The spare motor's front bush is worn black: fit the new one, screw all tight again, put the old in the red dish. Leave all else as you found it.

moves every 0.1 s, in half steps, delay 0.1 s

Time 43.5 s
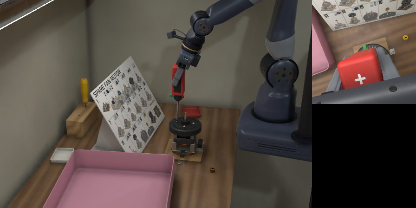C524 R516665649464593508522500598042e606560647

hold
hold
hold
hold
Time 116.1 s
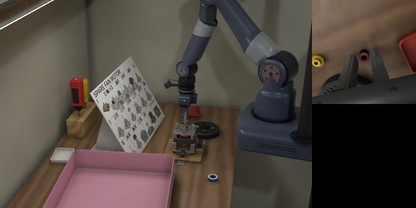C524 R531731705500600500520500598023e552592689

hold
R501498498500500500496
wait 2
R502500501500500500497
hold
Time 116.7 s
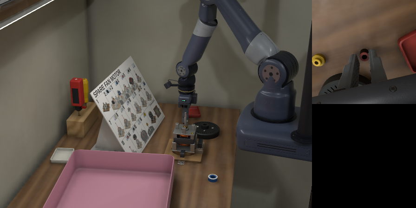C524 R531731704500600500520500598016e552591689

R502498501500500500497
hold
hold
R500500500502500501496
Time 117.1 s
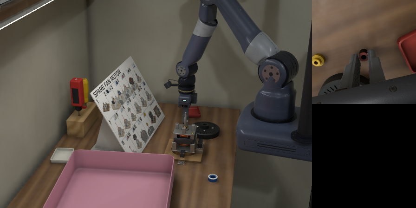C524 R531731705500600500520500598016e552591689

R500500500502500501509
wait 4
R502498501
hold
hold
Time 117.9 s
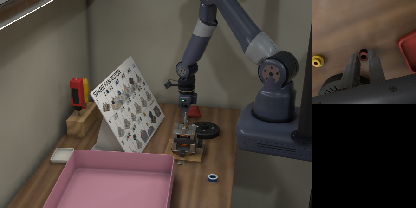C524 R531731705500600501520499598016e552591688

hold
R503488499
R503480499
R503484499
hold
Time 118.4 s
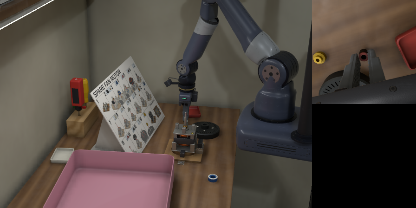C524 R531728705500600501520499598016e554589687

R500498500
hold
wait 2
R502510501
R502518501
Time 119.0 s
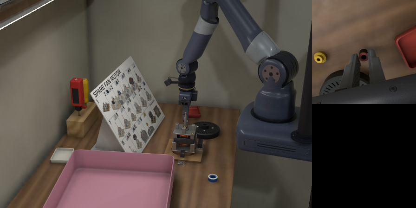C524 R531729705500600501520499598016e553590688

R500514500
hold
hold
hold
R503498499500500500510
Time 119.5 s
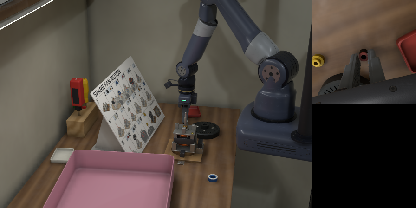C524 R531731705500600501520499598016e552591688

R503498499500500500506
hold
hold
hold
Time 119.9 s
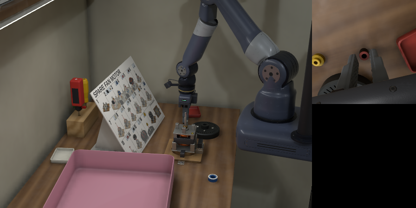C524 R531731705500600501520499598022e552591688

hold
R499500502
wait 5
R502498501500500500497
hold
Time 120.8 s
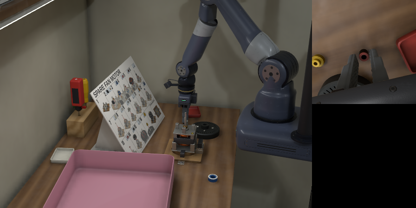C524 R531731705500600501520499598019e552591689

hold
R500500500500500500497
hold
R501500498500500500497
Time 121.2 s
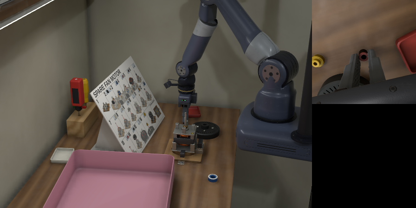C524 R531731705500600501520499598016e552591689

hold
hold
R502498501500500500496
R502498501500500500509
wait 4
R501490498
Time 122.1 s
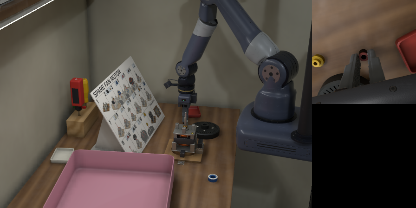C524 R531731705500600501520499598016e552591689

R501480498
R503484499
hold
hold
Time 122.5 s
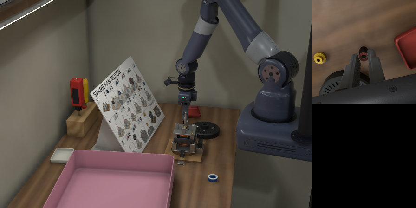C524 R531728705500600501520499598016e554589687

hold
R500472500
R500444500
R501420498499502502500
R502412492499506502500
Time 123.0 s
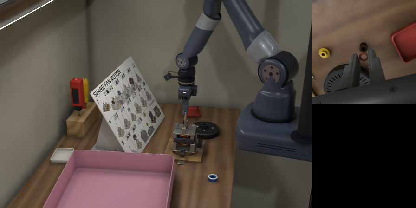C524 R531715705499600500522500598016e560582683

R502416479500514500500
R500430462499520497500
R495446441498526499500
R495460425500530500500
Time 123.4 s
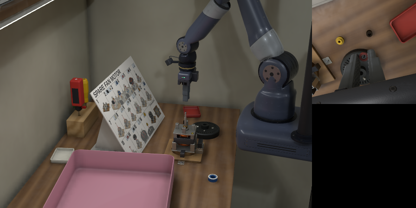C524 R530702697500600500535500594016e569572672

R496470414500532500500
R496472410497534501500
R495474411497536501500
R493474410498538499500
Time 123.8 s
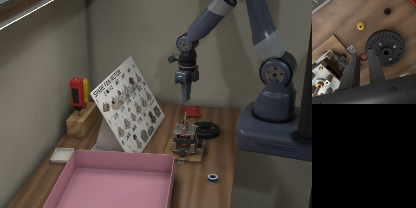C524 R529696679500600500557500582016e574568660

R495474407500538500500
R494472404499536502500
R495470407497532501500
R493472410498530499500
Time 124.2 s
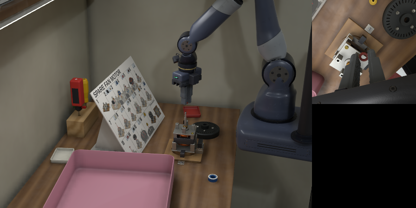C524 R528690658500600501577500564016e580565651

R495478429498522499500
R496484448497514501500
R498492474
hold
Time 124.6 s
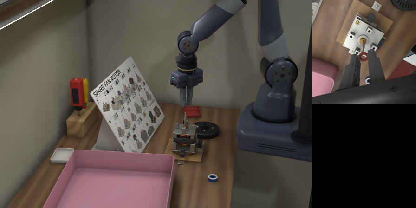C524 R527687646500600500583500555016e583564647

R501500503500500500500
R501500503
hold
R502504501
R502526501
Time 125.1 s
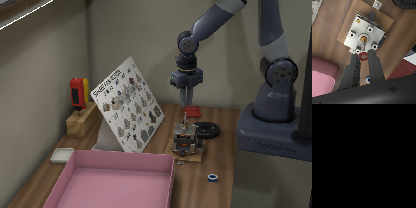C524 R527687646500600500583500555016e582564647

R500548500
R500552500
R500540500
R502522501
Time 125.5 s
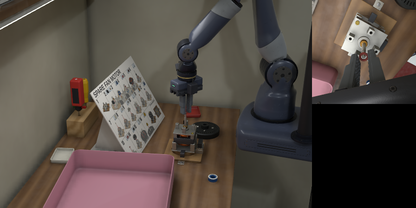C524 R527696646500600500583500555016e573567647

R502510501
R502504501
R502504501
hold
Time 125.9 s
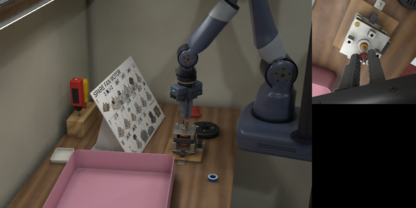C524 R527699646500600500583500555016e571568647

hold
hold
R500518500
R500534500
R502538501
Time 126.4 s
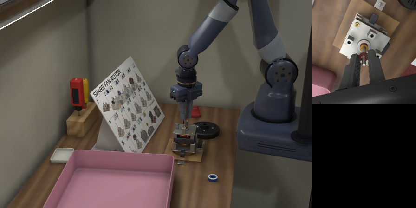C524 R527702646500600500583500555016e568569647

R502530501
R502516501
hold
R502500501
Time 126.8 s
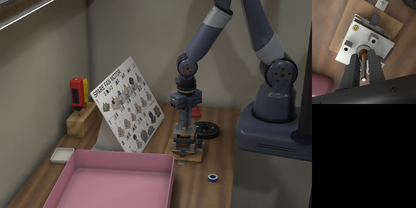C524 R527707646500600500583500555015e564571647

hold
R501500503500500500510
hold
hold
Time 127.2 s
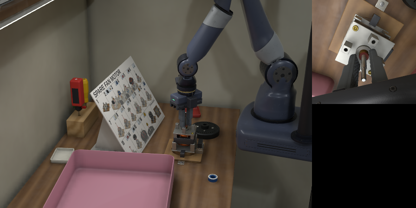C524 R527707646500600500583500555025e563571647

hold
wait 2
R500470500
R503440499
R503416499
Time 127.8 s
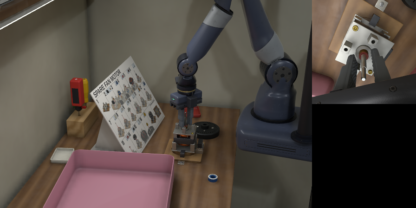C524 R526703646500600500583500555025e570568647

R503410499500500500517
R505420496
R509440487
R514474473
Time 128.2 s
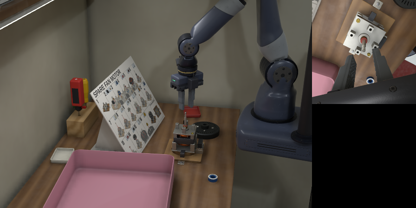C524 R528684645500600500583500555042e586563646

R519506460
R524534447
R529554436
R532564431
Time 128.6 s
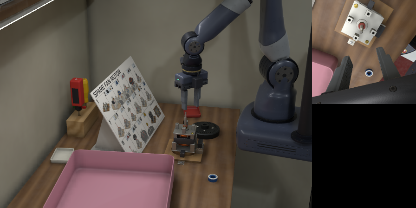C524 R531688636500600501583500555042e583564643

R533566429
R531566428
R534566427
R533564429
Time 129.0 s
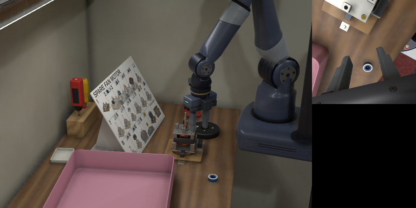C524 R538703620500600501583500555042e572569632

R532564431
R531562433
R528556438
R522544450
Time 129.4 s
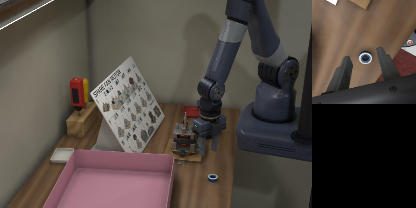C524 R545716605500600501583500555042e564577616

R516532465
R508516484
hold
hold
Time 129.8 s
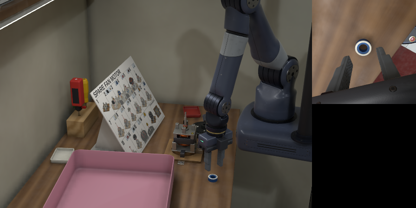C524 R548722598500600501583500555042e563581610

hold
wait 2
R501498503
hold
hold
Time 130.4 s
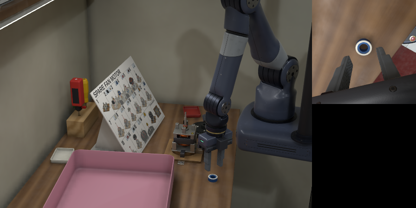C524 R548722599500600500583500555042e563581611

hold
R499526502
R499552502
R500554500
R500542500
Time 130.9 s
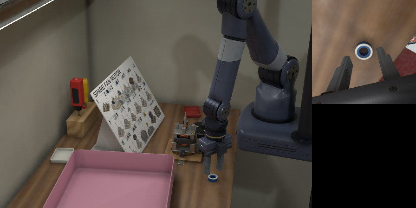C524 R548729599500600500583500555042e557588606

R501524503
hold
hold
R502498501500500500460
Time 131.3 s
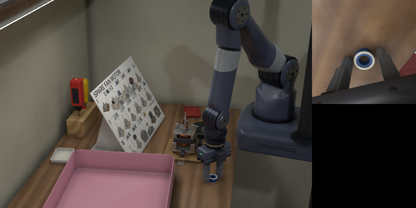C524 R548734599500600500583500555042e554590604

R502498501500500500460
R500498500500500500463
hold
hold
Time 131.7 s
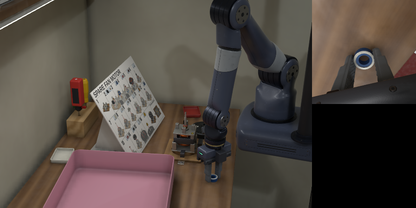C524 R548734599500600500583500555031e555590604

hold
R502476501
R502448501
R503424504
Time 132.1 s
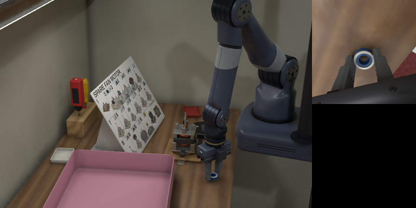C524 R548729598500600500583500555031e558586607

R503410504
R498408508
R495418518
R488432535
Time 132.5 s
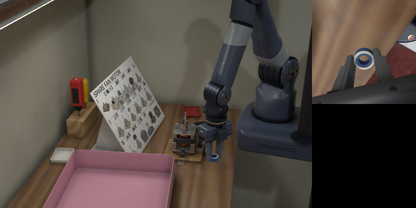C524 R547710600500600500583500555031e572572620

R479444552
R471454568
R464460581
R463464587
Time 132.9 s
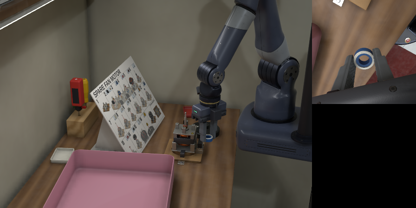C524 R541699614500600500583500555031e578566633

R461464590
R461464590
R462464589
R463464587
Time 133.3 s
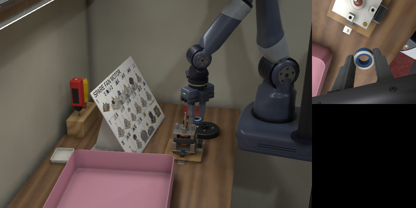C524 R533691633500600500583500555031e582564642

R465468579
R473474563
R482482543
R491490522
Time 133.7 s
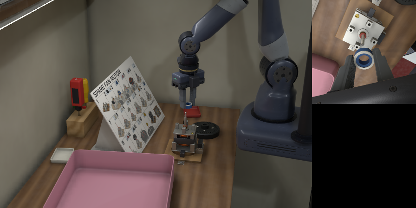C524 R527686646500600500583500555031e584563647

R496498507
hold
hold
R502528501
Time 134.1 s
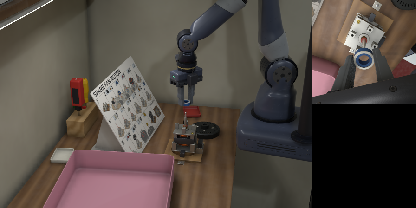C524 R526685647500600501583500555031e583564647

R503556499
R500574500
R500574500
R502562501
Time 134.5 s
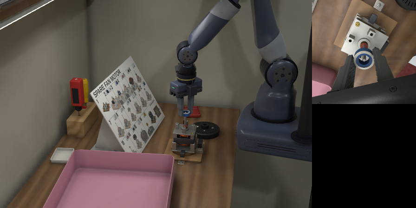C524 R526700647500600500583499555031e570568647

R502544501
R502524501
R502510501
hold
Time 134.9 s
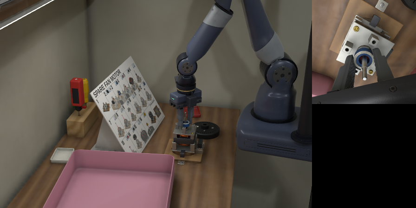C524 R527706647500600500583500555031e564571647

R502500501
hold
R502502501
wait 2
R500502500
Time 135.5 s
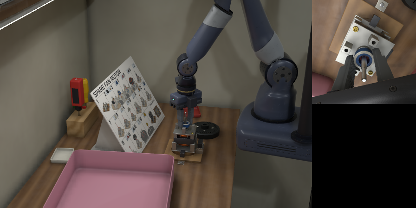C524 R527707647500600500583500555031e564571647

R500504500
hold
hold
hold
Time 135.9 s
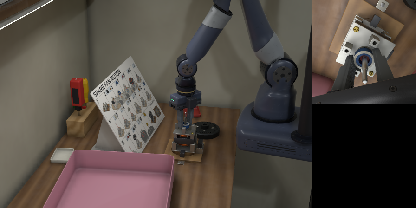C524 R526707646500600500583500555031e563572647

hold
R501506503
R501514503
R502516501
R502516501
hold
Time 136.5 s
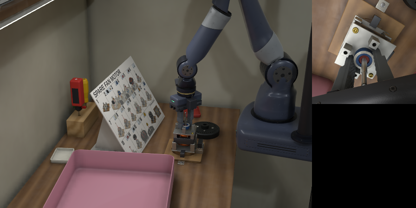C524 R527709647500600500583500555031e561572647

hold
R502506501
R502498501
R502496501
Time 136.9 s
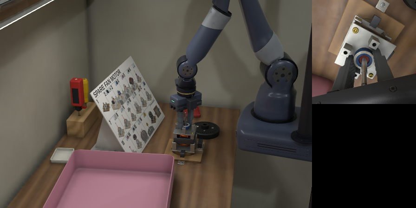C524 R527709647500600500583500555031e562572647

hold
hold
R502494501500500500511
hold
hold
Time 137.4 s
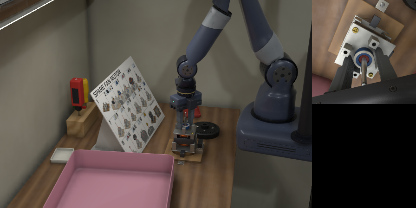C524 R527708647500600500583500555042e562572647

hold
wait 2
R502472501
R502440501
R502414501499500502500
